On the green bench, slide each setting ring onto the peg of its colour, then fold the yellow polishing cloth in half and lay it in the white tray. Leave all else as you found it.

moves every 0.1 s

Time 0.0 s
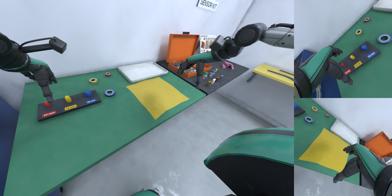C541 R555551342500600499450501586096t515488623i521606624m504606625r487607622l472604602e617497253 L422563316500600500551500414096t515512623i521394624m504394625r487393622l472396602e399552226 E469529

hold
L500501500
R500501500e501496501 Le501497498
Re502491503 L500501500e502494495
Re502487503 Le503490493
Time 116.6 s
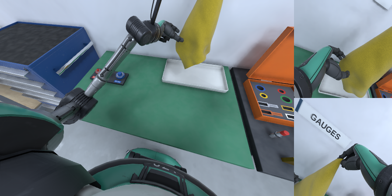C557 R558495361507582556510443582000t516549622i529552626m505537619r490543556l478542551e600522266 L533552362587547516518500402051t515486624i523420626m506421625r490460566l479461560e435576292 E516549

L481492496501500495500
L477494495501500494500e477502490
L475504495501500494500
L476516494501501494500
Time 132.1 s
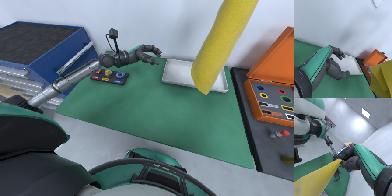C557 R550495319455589493413455482000t515547623i525553626m505538620r490543556l478542551e594520271 L510567346594529481480500402051t515486624i523420626m506421625r490460566l479461560e397564276 E516549

R496499489499488498500e497489500 L498502497500507500500
R497499493499490498500e496489500 L499501498500505500500
L500500499500503500500
R500499499
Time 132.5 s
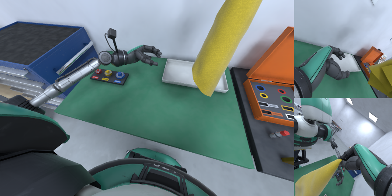C557 R549495316458590487414456473000t515547623i525553626m505538620r490543556l478542551e593516271 L510568345592529475474500404051t515486624i523420626m506421625r490460566l479461560e398565276 E516549

L500500499
hold
hold
hold
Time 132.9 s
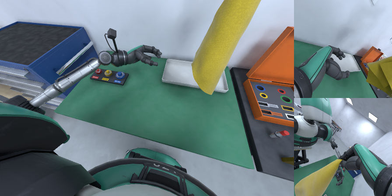C557 R550495316458590487414456473000t515547623i525553626m505538620r490543556l478542551e593516271 L510568345592529475473500404051t515486624i523420626m506421625r490460566l479461560e398565276 E516549

hold
L499500500
hold
hold
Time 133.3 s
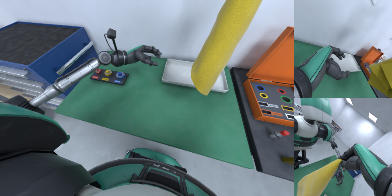C557 R550495316458590487414456473000t515547623i525553626m505538620r490543556l478542551e593516271 L510568345592529475473500404051t515486624i523420626m506421625r490460566l479461560e398565276 E516549

hold
hold
hold
hold
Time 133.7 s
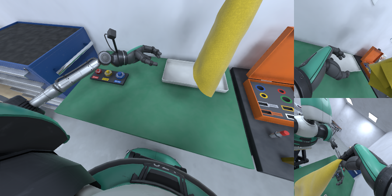C557 R550495316458590487414456473000t515547623i525553626m505538620r490543556l478542551e593516271 L510568345592529475473500404051t515486624i523420626m506421625r490460566l479461560e398565276 E516549

hold
hold
hold
hold
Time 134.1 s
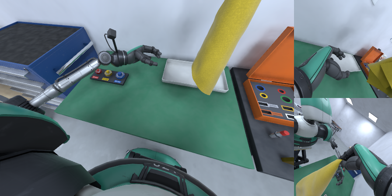C557 R550495316458590487414456473000t515547623i525553626m505538620r490543556l478542551e593516271 L510568345592529475473500404051t515486624i523420626m506421625r490460566l479461560e398565276 E516549

hold
hold
hold
hold
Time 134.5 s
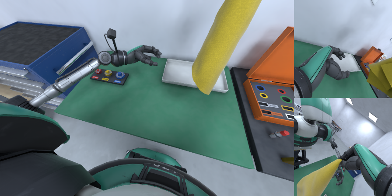C557 R550495316458590487414456473000t515547623i525553626m505538620r490543556l478542551e593516271 L510568345592529475473500404051t515486624i523420626m506421625r490460566l479461560e398565276 E516549

hold
hold
hold
hold
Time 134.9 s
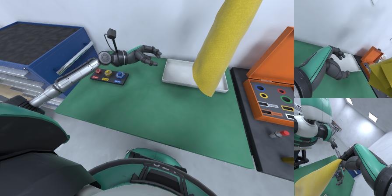C557 R550495316458590487414456473000t515547623i525553626m505538620r490543556l478542551e593516271 L510568345592529475473500404051t515486624i523420626m506421625r490460566l479461560e398565276 E516549

hold
hold
hold
hold
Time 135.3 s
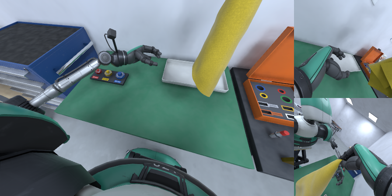C557 R550495316458590487414456473000t515547623i525553626m505538620r490543556l478542551e593516271 L510568345592529475473500404051t515486624i523420626m506421625r490460566l479461560e398565276 E516549

hold
hold
hold
hold
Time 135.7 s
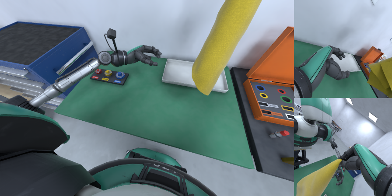C557 R550495316458590487414456473000t515547623i525553626m505538620r490543556l478542551e593516271 L510568345592529475473500404051t515486624i523420626m506421625r490460566l479461560e398565276 E516549

hold
hold
hold
hold
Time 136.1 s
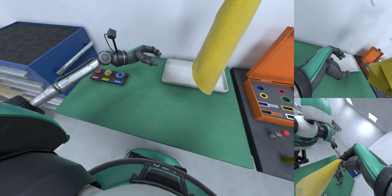C557 R550495316458590487414456473000t515547623i525553626m505538620r490543556l478542551e593516271 L510568345592529475473500404051t515486624i523420626m506421625r490460566l479461560e398565276 E516549

hold
hold
hold
hold
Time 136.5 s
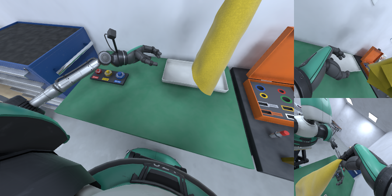C557 R550495316458590487414456473000t515547623i525553626m505538620r490543556l478542551e593516271 L510568345592529475473500404051t515486624i523420626m506421625r490460566l479461560e398565276 E516549

hold
hold
hold
hold
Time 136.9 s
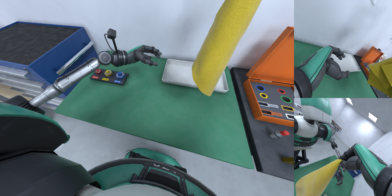C557 R550495316458590487414456473000t515547623i525553626m505538620r490543556l478542551e593516271 L510568345592529475473500404051t515486624i523420626m506421625r490460566l479461560e398565276 E516549

hold
hold
hold
hold
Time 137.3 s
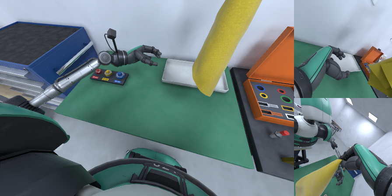C557 R550495316458590487414456473000t515547623i525553626m505538620r490543556l478542551e593516271 L510568345592529475473500404051t515486624i523420626m506421625r490460566l479461560e398565276 E516549

hold
hold
hold
hold
